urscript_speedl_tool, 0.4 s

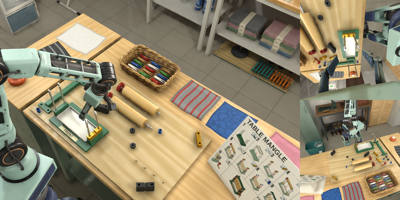R -214 997 727, -32 93 18, -50 0 -87, 92. Base. Camera 1253, 3 79 61, 100 -3 0

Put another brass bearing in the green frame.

speedl(in_tool([-0.064, -0.112, 0.015, -0.50, 0.02, -1.25]), a=5)
rq_move(84)
set_base([0.000, 0.000, 0.000])
